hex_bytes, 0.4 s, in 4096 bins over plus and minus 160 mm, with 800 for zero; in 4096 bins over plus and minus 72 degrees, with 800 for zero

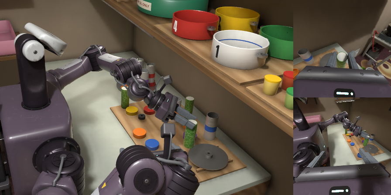R 30 501 619, -21 36 91, 98 0 22, 110. L 184 622 934, 88 43 -20, -22 0 -98, 35. Base. Camera 827, 3 50 87, 100 -5 0

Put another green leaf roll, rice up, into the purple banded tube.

8027FE8018008008000008A238953192C7FF777AF3800800800
